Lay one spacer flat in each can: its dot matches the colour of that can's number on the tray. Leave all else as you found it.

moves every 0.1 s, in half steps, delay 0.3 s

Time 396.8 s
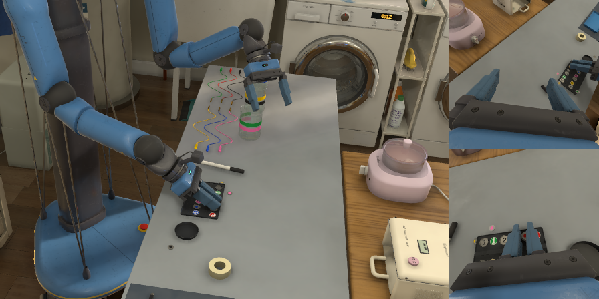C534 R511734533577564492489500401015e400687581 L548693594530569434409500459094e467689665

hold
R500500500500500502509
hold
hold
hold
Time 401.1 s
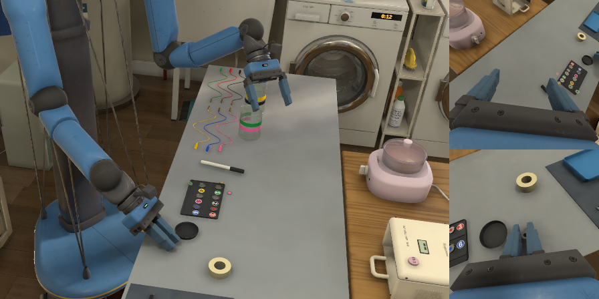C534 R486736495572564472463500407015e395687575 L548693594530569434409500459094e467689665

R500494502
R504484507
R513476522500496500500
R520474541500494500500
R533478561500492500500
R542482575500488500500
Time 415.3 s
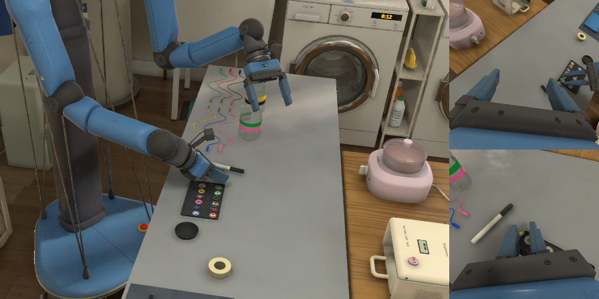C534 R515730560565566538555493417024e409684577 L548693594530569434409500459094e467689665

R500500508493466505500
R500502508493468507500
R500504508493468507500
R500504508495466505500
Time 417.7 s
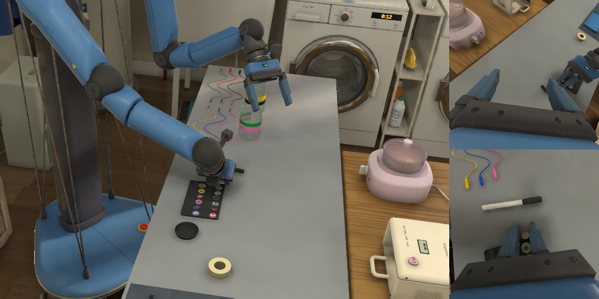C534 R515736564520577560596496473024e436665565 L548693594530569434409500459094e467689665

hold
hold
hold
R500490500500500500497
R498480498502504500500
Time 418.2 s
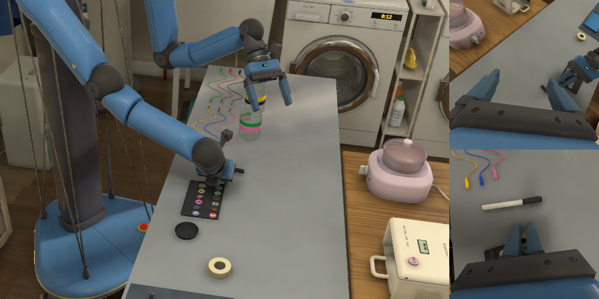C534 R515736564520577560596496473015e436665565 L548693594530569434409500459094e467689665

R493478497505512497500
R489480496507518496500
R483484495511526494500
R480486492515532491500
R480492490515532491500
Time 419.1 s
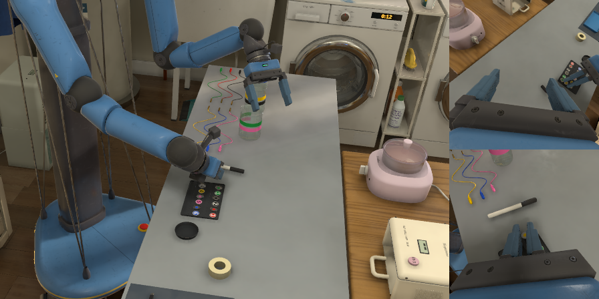C534 R510730562544567560583495445015e416680570 L548693594530569434409500459094e467689665

R480506490515534491500
R482508491513528491500
R486510493509522494500
R491516496505514497500
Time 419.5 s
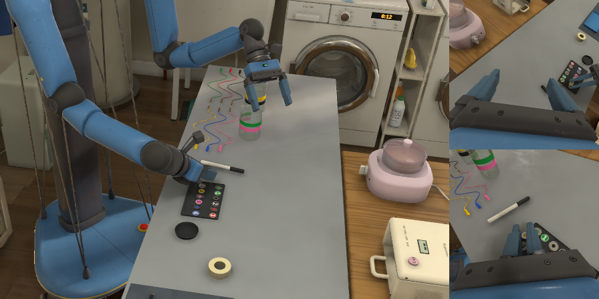C534 R505730560563558552566497425015e403686577 L548693594530569434409500459094e467689665

R496518499504508497500
R498514500
R498508500
hold
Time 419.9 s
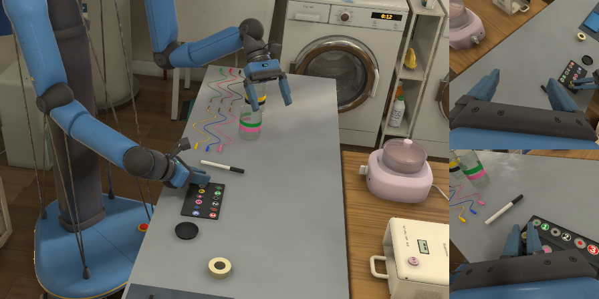C534 R502733558572552546554499416015e398687580 L548693594530569434409500459094e467689665

R500500500
hold
hold
R500500500500500500509
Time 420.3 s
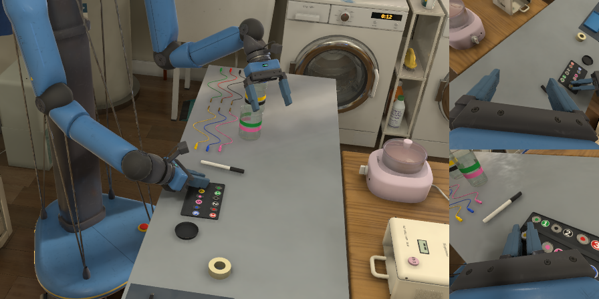C534 R502734558573551545553500415015e398688580 L548693594530569434409500459094e467689665

hold
hold
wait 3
R500494500
R500484500
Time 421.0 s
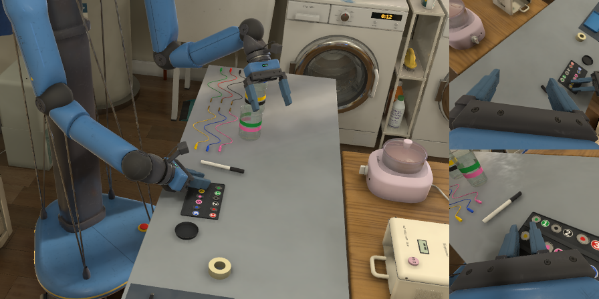C534 R502734558573551545553500415024e398688580 L548693594530569434409500459094e467689665

R496470499500500500540
R491454496500500500540
R481440487500500500540
R465428478500500500540
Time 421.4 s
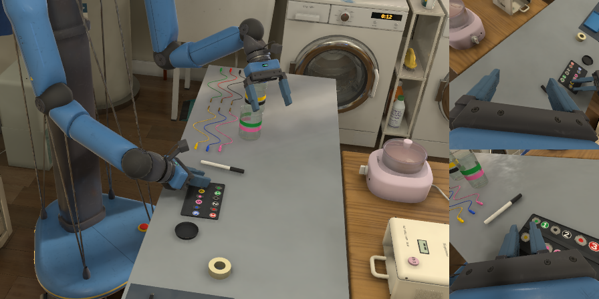C534 R502732558573551545553500415024e398688580 L548693594530569434409500459094e467689665

R454424473502500500540
R447426468502500500536
R451440469
R463460479
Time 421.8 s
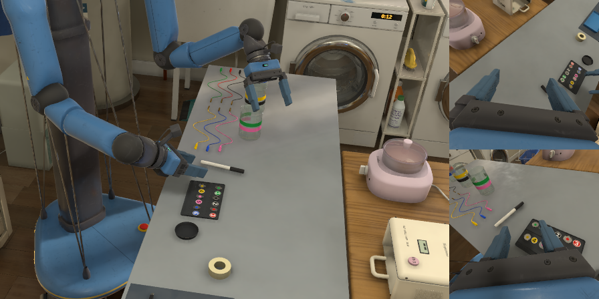C534 R495716554573551545553500415073e393689582 L548693594530569434409500459094e467689665

R479478488
R493490495
hold
R500500500
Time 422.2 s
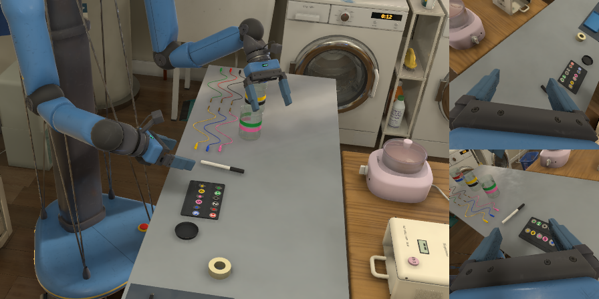C534 R486706549573551545553500415094e391689581 L548693594530569434409500459094e467689665

hold
hold
hold
hold
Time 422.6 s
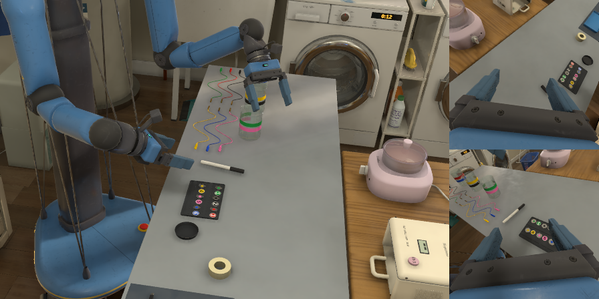C534 R486706548573551545553500415094e391689581 L548693594530569434409500459094e467689665

hold
hold
hold
hold
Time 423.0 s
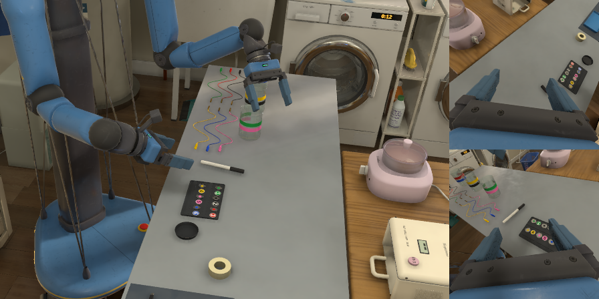C534 R486706548573551545553500415094e391689581 L548693594530569434409500459094e467689665

hold
hold
hold
hold
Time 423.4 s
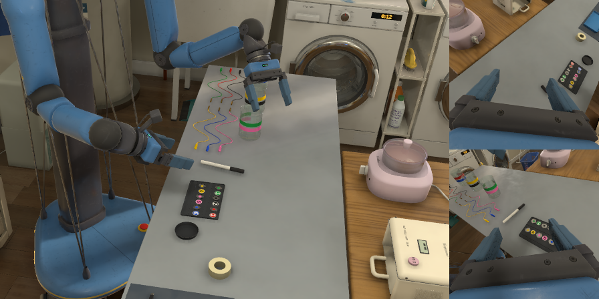C534 R486706548573551545553500415094e391689581 L548693594530569434409500459094e467689665

done
